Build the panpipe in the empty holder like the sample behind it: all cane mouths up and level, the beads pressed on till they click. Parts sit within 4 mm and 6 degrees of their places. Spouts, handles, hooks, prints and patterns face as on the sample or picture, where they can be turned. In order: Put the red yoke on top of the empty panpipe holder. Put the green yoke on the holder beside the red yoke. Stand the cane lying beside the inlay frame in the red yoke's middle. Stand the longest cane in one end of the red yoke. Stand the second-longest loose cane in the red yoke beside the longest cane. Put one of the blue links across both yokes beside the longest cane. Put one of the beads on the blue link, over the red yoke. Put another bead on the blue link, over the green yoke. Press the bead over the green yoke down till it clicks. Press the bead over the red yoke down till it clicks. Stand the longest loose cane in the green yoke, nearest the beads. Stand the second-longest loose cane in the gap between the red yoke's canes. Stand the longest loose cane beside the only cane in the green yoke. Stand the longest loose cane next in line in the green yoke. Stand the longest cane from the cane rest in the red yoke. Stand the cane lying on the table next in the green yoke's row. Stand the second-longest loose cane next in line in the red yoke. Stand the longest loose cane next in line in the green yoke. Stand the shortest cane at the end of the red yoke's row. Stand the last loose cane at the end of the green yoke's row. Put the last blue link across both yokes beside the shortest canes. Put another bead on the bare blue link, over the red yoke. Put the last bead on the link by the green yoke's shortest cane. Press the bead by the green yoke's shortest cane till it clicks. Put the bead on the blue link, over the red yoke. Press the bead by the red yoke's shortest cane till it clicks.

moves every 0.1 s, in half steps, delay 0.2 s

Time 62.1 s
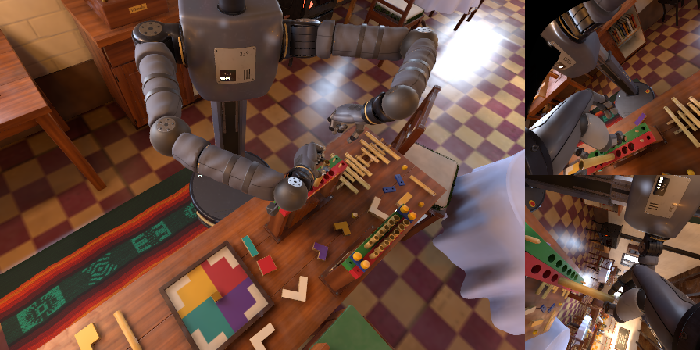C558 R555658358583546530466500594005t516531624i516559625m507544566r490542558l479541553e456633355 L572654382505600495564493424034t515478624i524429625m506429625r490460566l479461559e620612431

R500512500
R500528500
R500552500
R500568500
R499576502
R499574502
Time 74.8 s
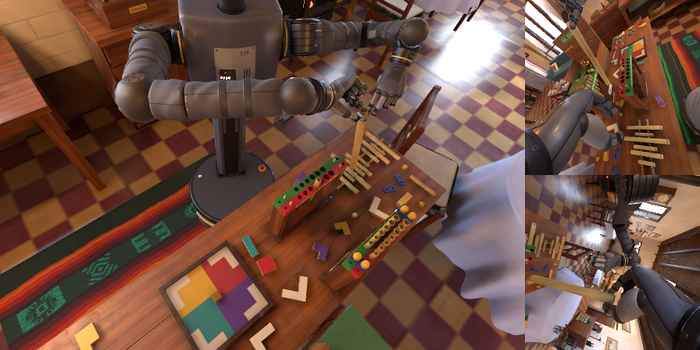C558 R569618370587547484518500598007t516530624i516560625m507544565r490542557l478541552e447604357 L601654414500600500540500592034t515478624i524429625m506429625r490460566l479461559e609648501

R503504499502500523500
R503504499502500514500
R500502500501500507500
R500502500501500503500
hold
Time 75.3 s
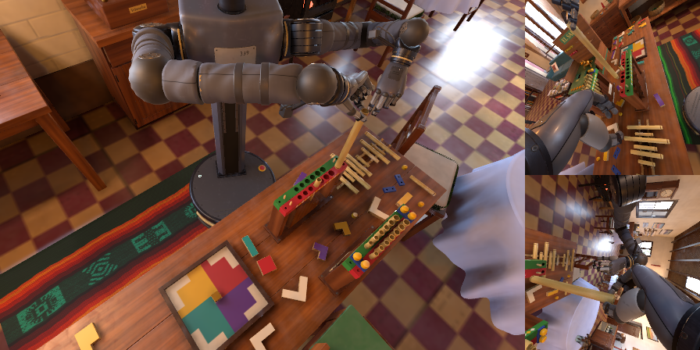C558 R570619370575565487518500598007t516530624i516560625m507544565r490542557l478541552e455597361 L601654414500600500540500592034t515478624i524429625m506429625r490460566l479461559e609648501

hold
R499506502
R499512502499500502500
R499524502
R499532502501500503500
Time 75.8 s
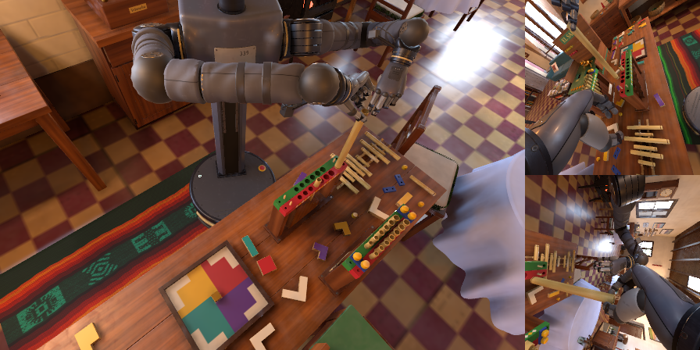C558 R570619370574566487518500598007t516530624i516560625m507544565r490542557l478541552e455597361 L601654414500600500540500592034t515478624i524429625m506429625r490460566l479461559e609648501

R498534499
R498530499
R500520500
R499512502
hold
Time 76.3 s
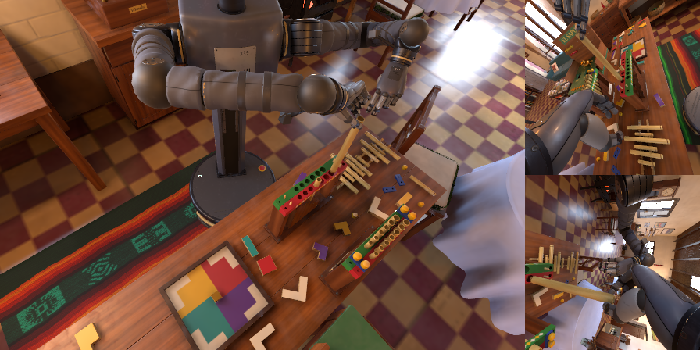C558 R570626370573567487518500598007t516530624i516560625m507544565r490542557l478541552e455599360 L601654414500600500540500592034t515478624i524429625m506429625r490460566l479461559e609648501

hold
Rt500506499r500500501
hold
hold
R500502500499500502500
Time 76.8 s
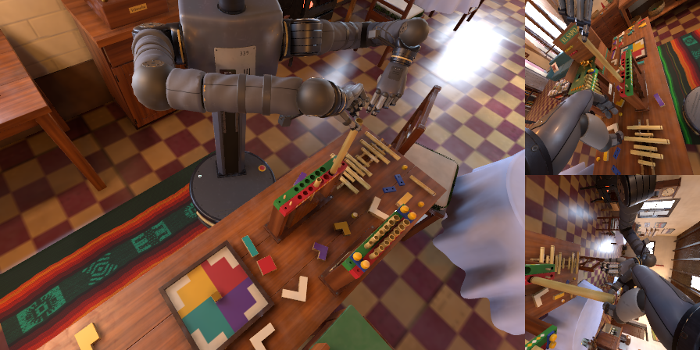C558 R570628370573567487518500598007t516530624i516560625m507544565r490542558l478541552e455600360 L601654414500600500540500592034t515478624i524429625m506429625r490460566l479461559e609648501

R500506500
R500510500
R498514499
R498516499
R498516499
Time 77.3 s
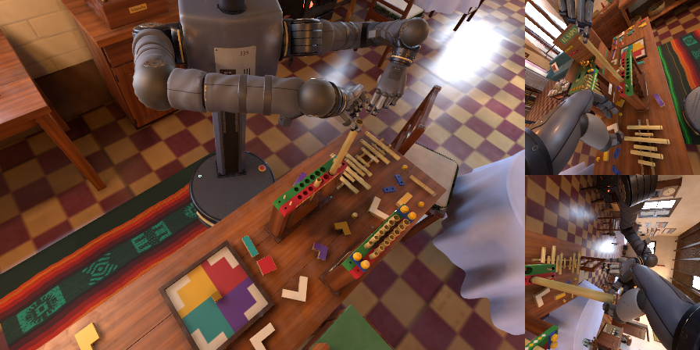C558 R570629370573568487518500598007t516530624i516560625m507544565r490542558l478541552e456600360 L601654414500600500540500592034t515478624i524429625m506429625r490460566l479461559e609648501

hold
R500506500
hold
R499502502
hold
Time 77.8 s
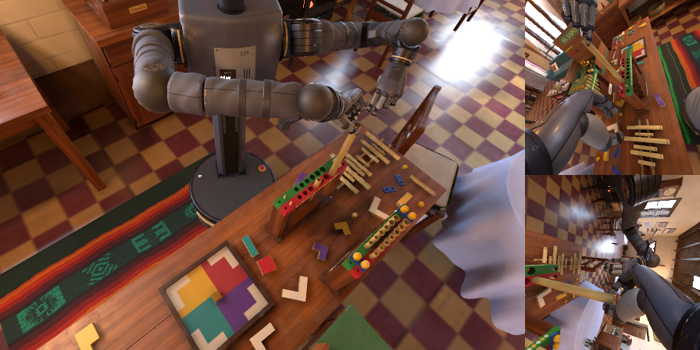C558 R570631370573568487518500598007t516530624i516560625m507544565r490542558l478541552e455601360 L601654414500600500540500592034t515478624i524429625m506429625r490460566l479461559e609648501

R498498499
R500496500
R500494500
R499494502
R498496499498500499500
R498500499
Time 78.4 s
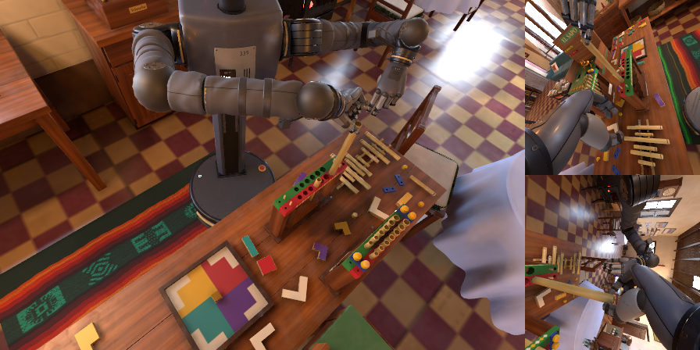C558 R570630370573568487518500598007t516530624i516560625m507544565r490542558l478541552e455601360 L601654414500600500540500592034t515478624i524429625m506429625r490460566l479461559e609648501

hold
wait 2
R497502501501500498500
R497502501502500496500
R497502501500500496500
R497502501
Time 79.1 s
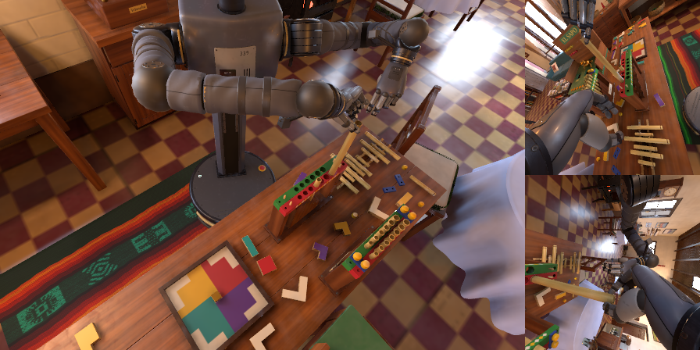C558 R569629370573567486518501598007t516530624i516560625m507544565r490542558l478541552e455601360 L601654414500600500540500592034t515478624i524429625m506429625r490460566l479461559e609648501

hold
hold
R500500500
hold
R498498499
R500500500
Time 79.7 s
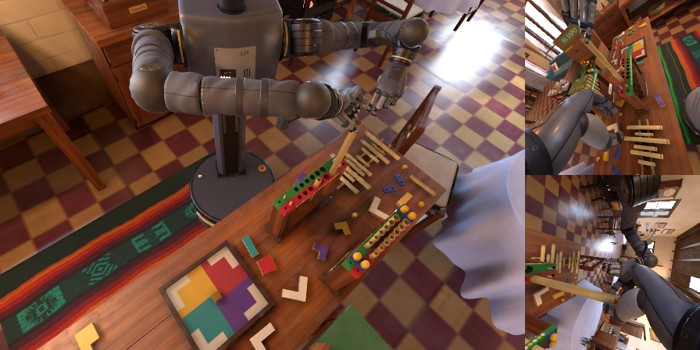C558 R569629370574565486518501598007t516530624i516560625m507544565r490542558l478541552e454601359 L601654414500600500540500592034t515478624i524429625m506429625r490460566l479461559e609648501

R500506500
R500512500
R498514499
R498514499
hold
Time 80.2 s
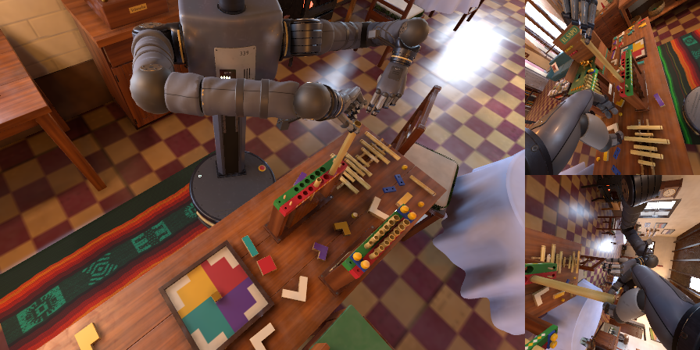C558 R569630370574566486518501598007t516530624i516560625m507544565r490542558l478541552e454602359 L601654414500600500540500592034t515478624i524429625m506429625r490460566l479461559e609648501

hold
hold
R499516502
R499532502
R500556500
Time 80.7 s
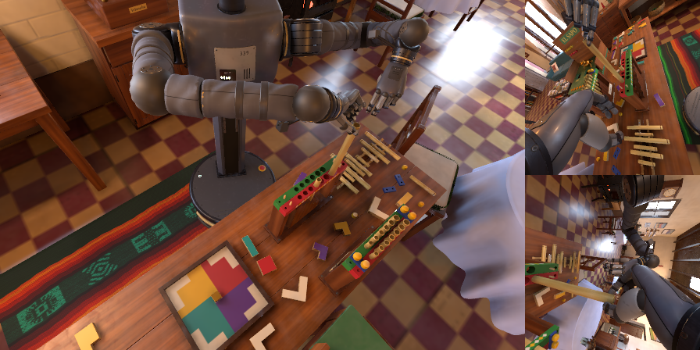C558 R569632370574565486518501598007t516530624i516560625m507544565r490542558l478541552e454602359 L601654414500600500540500592034t515478624i524429625m506429625r490460566l479461559e609648501

R500574500
R500588500
R500592500
R500594500
R499594502t500507498i501495499
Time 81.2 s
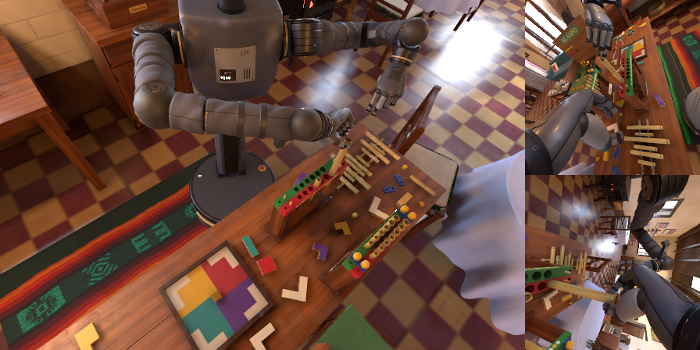C558 R569649370574566486518501598007t516530624i516560625m507544565r490542558l478541552e454610356 L601654414500600500540500592034t515478624i524429625m506429625r490460566l479461559e609648501

R499594502
R500592500
R500582500
R500566500
R500544500
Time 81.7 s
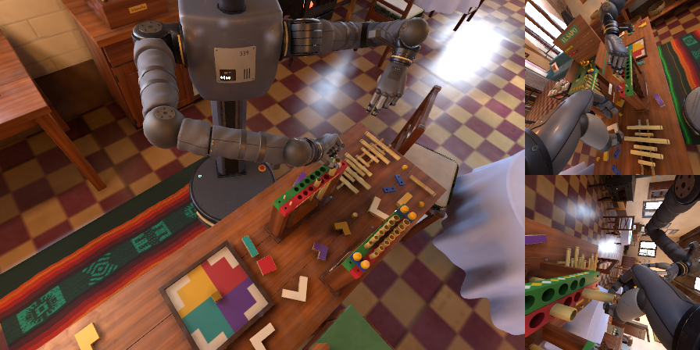C558 R569674370574566486517500598007t515531624i516561626m507544565r490542558l478541552e455625355 L601654414500600500540500592034t515478624i524429625m506429625r490460566l479461559e609648501

R499526502
hold
hold
Rt501507498i501492497
Rt501509498i501490497m500500499r500500499l501500499
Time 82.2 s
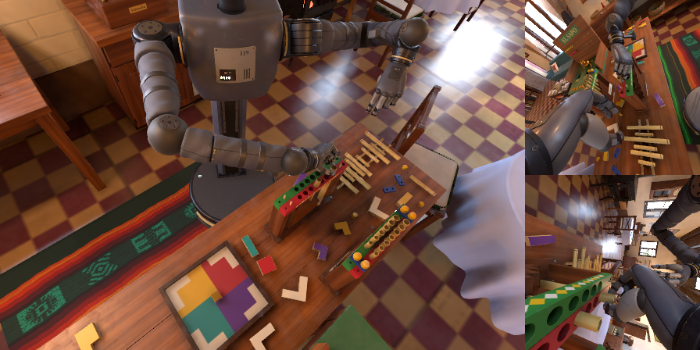C558 R569681370574565486518501598007t515530624i516560626m507544565r490542558l478541552e455632355 L601654414500600500540500592034t515478624i524429625m506429625r490460566l479461559e609648501

Rt501507498i501493498l500500499
R501504498t500503500i500498500l500501500
Rt500499500i500501500m500500501r500500501l500500501
Rt500498500i500502500
Rt500497500i500504500
Rt501497500i500504500
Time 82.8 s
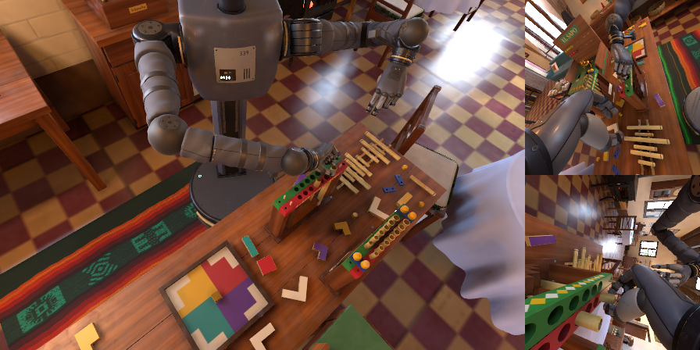C558 R569682370574565486518501598008t514530624i516561626m507544564r490542557l478542552e455632355 L601654414500600500540500592034t515478624i524429625m506429625r490460566l479461559e609648501

Ri500505500m500500502r500499501l500499501
Rt501500500m500499505r500500502l501499504
Rt500501500m500499505r500500502l500500503
Rm500501504r500500502l500500503
R501502498m499501503r500500502
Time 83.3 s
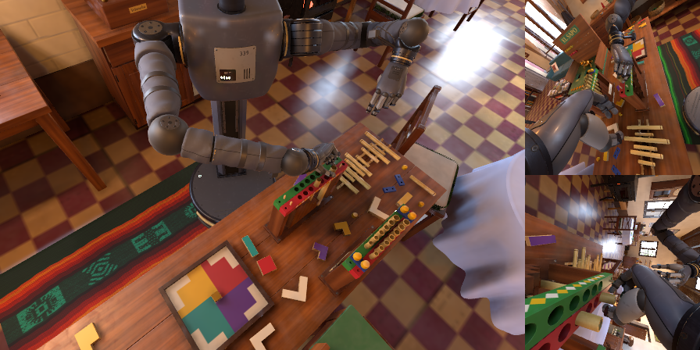C558 R570682370574566486518501598014t515526624i516567626m507544567r490542559l478540554e455632355 L601654414500600500540500592034t515478624i524429625m506429625r490460566l479461559e609648501

Ri499499499l500500502
Rm500500502r500500502
Rm500500502
Rr500500502l501499501
R498500499
R498492499m500500501
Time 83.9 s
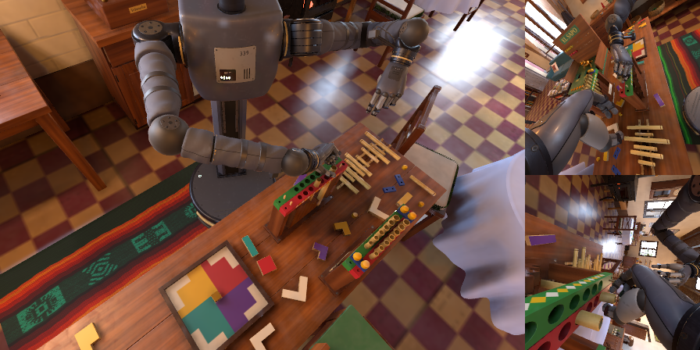C558 R570682370574566486518501598013t515527624i515567625m506544573r490542563l478540558e455632355 L601654414500600500540500592034t515478624i524429625m506429625r490460566l479461559e609648501

R500482500t500499500i500501500r500499501l500499501
R499474502500500496500
R497472501499500488500r500499501
R496478498496500480500r500499501
R496486498497500474500
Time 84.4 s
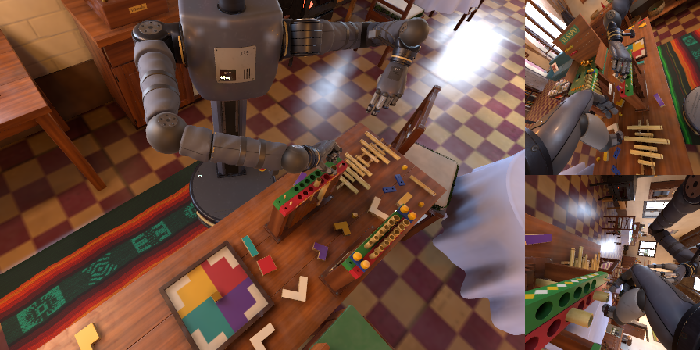C558 R570677370576564486518500598015t515526624i515568625m506544574r490541565l478539560e455630355 L601654414500600500540500592034t515478624i524429625m506429625r490460566l479461559e609648501

R496498500497500474500
R497504501496500476500
R500506500498500481500
R500504500500500487500
hold
